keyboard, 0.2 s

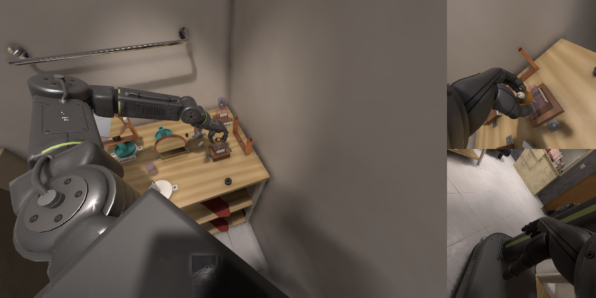R 164 809 -261, -12 99 5, -82 -7 -56, 81, tips 13 -10 103, 18 89 104, 3 90 105, -11 90 102, -24 88 86. L -24 510 451, -2 100 -1, -92 -2 -38, 31, tips 13 -18 104, 20 -62 105, 5 -61 105, -8 -34 48, -18 -34 43. Base. Head 35 51. Camera 1362, 0 78 62, 100 0 0

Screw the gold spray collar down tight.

L> s1 q19 thumb 0 1 0 middle 0 -1 0 ring 0 1 3 little 0 0 3
